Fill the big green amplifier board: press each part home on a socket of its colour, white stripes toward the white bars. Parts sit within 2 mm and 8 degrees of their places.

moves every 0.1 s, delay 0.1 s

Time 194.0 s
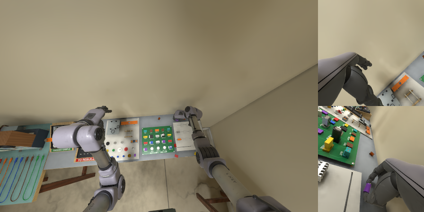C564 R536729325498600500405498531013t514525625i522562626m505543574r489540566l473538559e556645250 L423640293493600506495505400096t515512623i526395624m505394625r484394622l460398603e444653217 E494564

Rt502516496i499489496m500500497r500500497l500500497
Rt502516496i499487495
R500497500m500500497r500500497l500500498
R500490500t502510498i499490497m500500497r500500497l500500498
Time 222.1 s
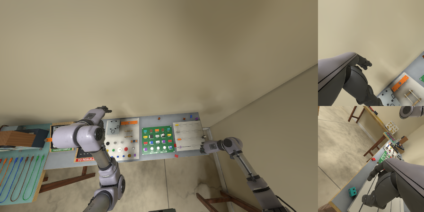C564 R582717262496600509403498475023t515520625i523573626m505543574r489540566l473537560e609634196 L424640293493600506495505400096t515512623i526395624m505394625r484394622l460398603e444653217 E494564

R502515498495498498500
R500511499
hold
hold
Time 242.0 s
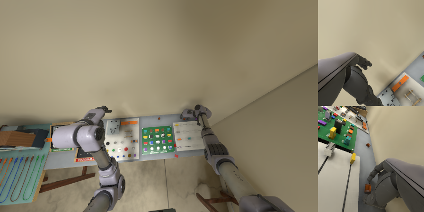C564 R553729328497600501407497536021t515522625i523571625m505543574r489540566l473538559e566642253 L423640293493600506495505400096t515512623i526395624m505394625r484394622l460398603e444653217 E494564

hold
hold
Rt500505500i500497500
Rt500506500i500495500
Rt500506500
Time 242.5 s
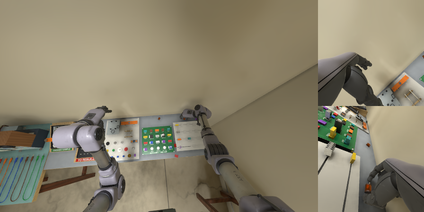C564 R553729328497600501407497536018t515524625i522570626m505543574r489540566l473538559e566642253 L423640293493600506495505400096t515512623i526395624m505394625r484394622l460398603e444653217 E494564

Rt500505500i500495500
Rt500505500i500495500
Rt500505500i500495500
Rt500505500i500495500
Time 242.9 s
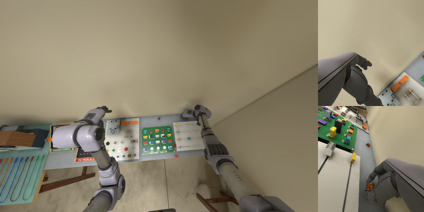C564 R553729328497600501407497536008t515531625i522563626m505543574r489540566l473538559e566642253 L423640293493600506495505400096t515512623i526395624m505394625r484394622l460398603e444653217 E494564

Rt500502499i500498499
Rt501506498i500494498m500500499r500500499l500500499
Rt501511496i499490496m500500497r500500497l500500497
R500497500t501512496i499489496
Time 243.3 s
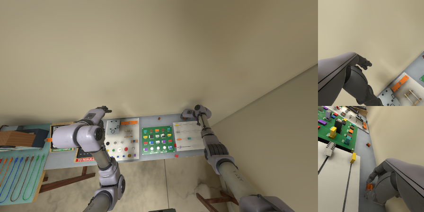C564 R553729328497600501407497536006t514532624i522562625m505543573r489540564l473538558e566642253 L423640293493600506495505400096t515512623i526395624m505394625r484394622l460398603e444653217 E494564

R500491500t502511497m500500497r500500497l500500498
R500486499501499500500m500500497r500500497l500500498
R500483497502499500500m500500497l500500498
R500484491505498500500m500500497r500500497l500500498
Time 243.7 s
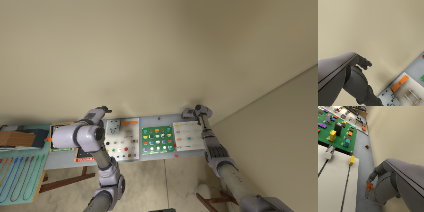C564 R553724328497600503406497535005t514532624i522562625m505544569r489540561l473538555e567645248 L423640293493600506495505400096t515512623i526395624m505394625r484394622l460398603e444653217 E494564

R499488483508496500500
R498493475510495501500t503511497m500500497r500501497l500501498
R498496468512494501500
R498499465513494500500m500500497r500501498l500501498
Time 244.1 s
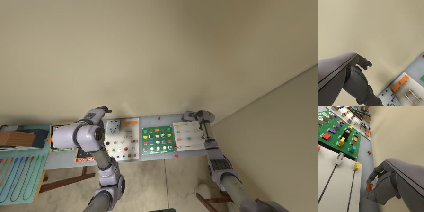C564 R552719318496598517404492527005t514532624i522562625m505544565r488541557l473539552e571651229 L423640293493600506495505400096t515512623i526395624m505394625r484394622l460398603e443653217 E494564

R498502467512494500500
R498504474511495501500
R499506481509495501500t503511497m500501499r500502499l500501499
R500508488506496500500
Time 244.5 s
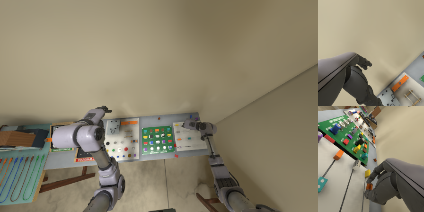C564 R551721307494594533402487518006t514532624i522562625m505544563r488542556l472539551e575652213 L423640293493600506495505400096t515512623i526395624m505394625r484394622l460398603e443653217 E494564

R500510496503498500500
R500509499501500501500
hold
hold
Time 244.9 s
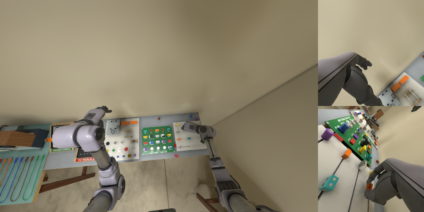C564 R551724306493593536402486516006t514532624i522562625m505545563r488543555l472540551e575652213 L423640293493600506495505400096t515512623i526395624m505394625r484394622l460398603e444653217 E494564

R500500500
hold
R500501500
R500503500
R500504500
R500504500
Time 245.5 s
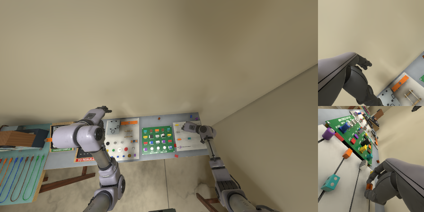C564 R551725306493593536402486516006t514532624i522562625m505545563r488543555l472540551e575652213 L423640293493600506495505400096t515512623i526395624m505394625r484394622l460398603e444653217 E494564

R500503500
hold
hold
hold
Rt502506499i500495499
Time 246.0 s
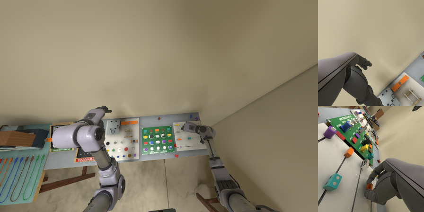C564 R551726306493593536402486516006t514532624i522562625m505545563r488543555l472540551e575652213 L423640293493600506495505400096t515512623i526395624m505394625r484394622l460398603e444653217 E494564

Rt500501500i500499500
Rt500499500i500501500
hold
Rt500499500i500501500
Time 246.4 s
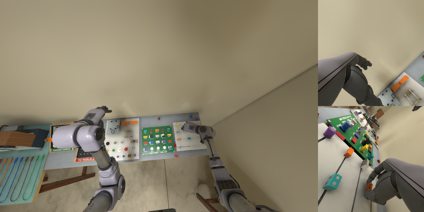C564 R551726306493593536402486516008t514531624i522563625m505545563r488543555l472540551e575652213 L423640293493600506495505400096t515512623i526395624m505394625r484394622l460398603e444653217 E494564

Rt500499500
Rt500495500i500505500m500500501
Rt501493500i501506500m500499505r500498504l500499504
Rm500500506r500497506l500499505
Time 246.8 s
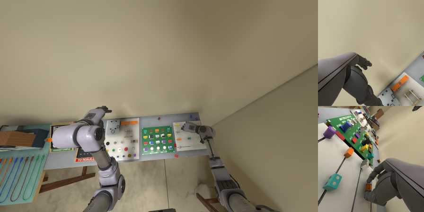C564 R551726306493593536402486516015t514526624i522568625m505544565r488543556l472539552e575652213 L423640293493600506495505400096t515512623i526395624m505394625r484394622l460398603e444653217 E494564

Ri500502500m500500506r500498507l500499505
Rm500500506r500499506l500499504
Rl500499504
R500497500m500500503r500500503
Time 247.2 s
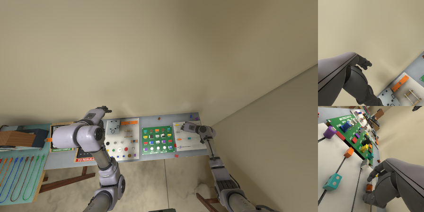C564 R551726306493593536402486516018t515523624i522570625m505544572r489540564l473538557e575652213 L423640293493600506495505400096t515512623i526395624m505394625r484394622l460398603e444653217 E494564

R500492500499501501500
R500490501497505502500r500500501
R500492501495509504500
R500496500493511507500
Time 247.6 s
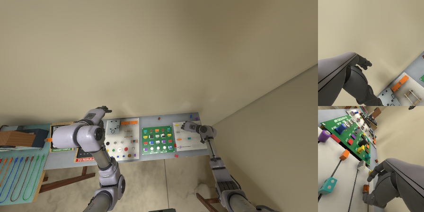C564 R551722306493594533403485521019t515523624i522570625m505544574r489540566l473538559e576652212 L423640293493600506495505400096t515512623i526395624m505394625r484394622l460398603e444653217 E494564

R501497500492513508500
R501498501491514508500
R501498501491514508500
R502498501491514508500
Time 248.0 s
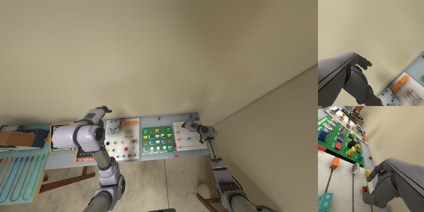C564 R551721306487597523412478542019t515523624i522570625m505544574r489540566l473538559e577652212 L423640293493600506495505400096t515512623i526395624m505394625r484394622l460398603e444653217 E494564

R502499500492515508500
R501500500492515508500
R501500500491514508500
R502500501491514508500
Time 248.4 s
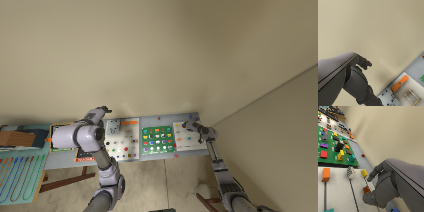C564 R552721305479597513427475564019t515523624i522570625m505544574r489540566l473538559e578652210 L423640293493600506495505400096t515512623i526395624m505394625r484394622l460398603e444653217 E494564

R502500501492514508500
R501500500492514508500
R501500500491514508500
R502500500491514508500
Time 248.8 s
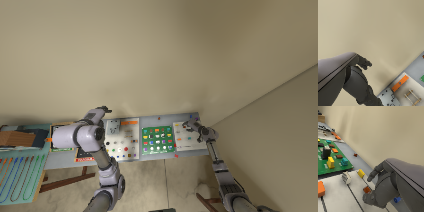C564 R552721305469595506446477581019t515523624i522570625m505544574r489540566l473538559e578651209 L423640293493600506495505400096t515512623i526395624m505394625r484394622l460398603e444653217 E494564

R502500500491514508500
R502500499491514508500
R501500500492514508500
R501501500492514507500
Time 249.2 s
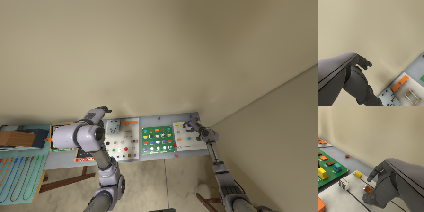C564 R552721305457590501470485594019t515523624i522570625m505544574r489540566l473538559e578651207 L423640293493600506495505400096t515512623i526395624m505394625r484394622l460398603e444653217 E494564

R502501499491514508500
R502501499491514508500
R502501500491514507500
R501501500491514508500
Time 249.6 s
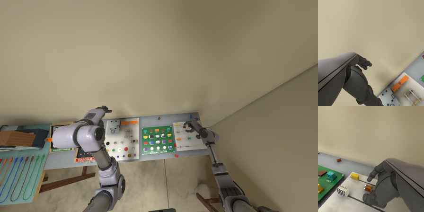C564 R553721305448585499490495599019t515523624i522570625m505544574r489540566l473538559e578652206 L423640293493600506495505400096t515512623i526395624m505394625r484394622l460398603e444653217 E494564

R501500500491514508500
R501501499492514507500
R500501500494512506500
R500501500496507504500
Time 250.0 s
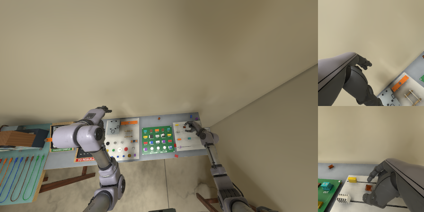C564 R553721305437578501512509599019t515523624i522570625m505544574r489540566l473538559e576652204 L423640293493600506495505400096t515512623i526395624m505394625r484394622l460398603e444653217 E494564

R501501500498503502500
hold
hold
hold
R501499501500501499500t500501500
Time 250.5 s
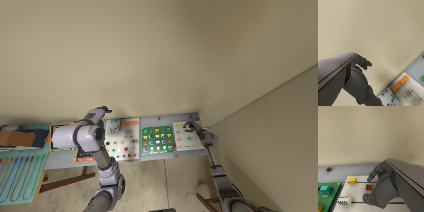C564 R553721305436577501515511598019t515523624i522570625m505544574r489540566l473538559e576652204 L423640293493600506495505400096t515512623i526395624m505394625r484394622l460398603e444653217 E494564

R501499501500502499500t500506499i499495499m500500499r500500499
Rt500502500i500499500m500500501r500499500
R500501500t500502500i500499500
Rt500499500m500500501
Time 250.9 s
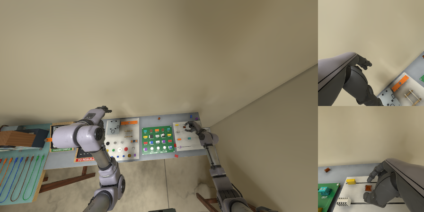C564 R553721305436577502517511598014t515526624i522567625m505544574r489540566l473538559e575652204 L423640293493600506495505400096t515512623i526395624m505394625r484394622l460398603e444653217 E494564

Rt500499500
R500500501r500501500
R501500504500500501500
R501501508
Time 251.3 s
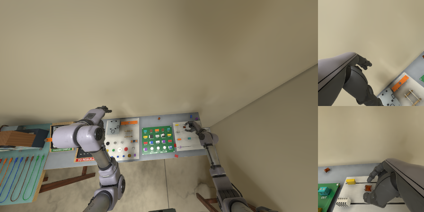C564 R553721306436577502517511598015t515526624i522567625m505544575r489540566l473538559e575652205 L423640293493600506495505400096t515512623i526395624m505394625r484394622l460398603e444653217 E494564

R501507507
R500513503499500500500
R500514500
R500510500
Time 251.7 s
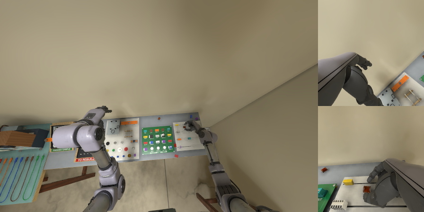C564 R554726308436576502517512598015t515526624i522567625m505544575r489540566l473538559e575653209 L423640293493600506495505400096t515512623i526395624m505394625r484394622l460398603e444653217 E494564

R500506500
hold
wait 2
Rt500503500i500498500
Rt500504500i500496500
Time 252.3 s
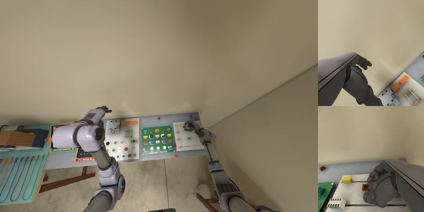C564 R554727308436577502517512598015t515526624i522567625m505544575r489540566l473538559e574653210 L423640293493600506495505400096t515512623i526395624m505394625r484394622l460398603e444653217 E494564

Rt500504500
Rt500504500i500496500
Rt500503500i500496500
Rt500503500i500496500
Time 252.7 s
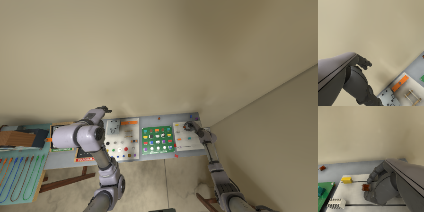C564 R554727308436577502517512598009t515530624i522563625m505544575r489540566l473538559e574653210 L423640293493600506495505400096t515512623i526395624m505394625r484394622l460398603e444653217 E494564

Rt500504500i500496500
Rt500502499i500498499m500500499
Rt501506498i500494498m500500497r500500498l500500498
Rt501511497i499490496r500500497
